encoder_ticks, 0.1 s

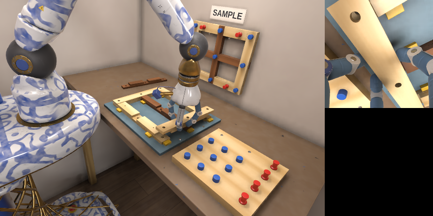R joints 37 28 -5 113 8 41 -79, 390 -264 905, 3 5 -100, 85 52 5, 37, tips 0 -24 145, 30 16 147, -20 7 144. Torso joints 538. Base. Camera -25 -615 1276, 58 63 -51, 76 -65 6
2468,2361,1996,3329,2143,2510,1151,37,0,-24,145,30,16,147,-20,7,144,538,0,0,2048

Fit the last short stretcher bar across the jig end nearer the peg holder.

2477,2362,2002,3330,2149,2507,1136,22,0,-19,142,12,5,140,-10,9,141,538,0,0,2048
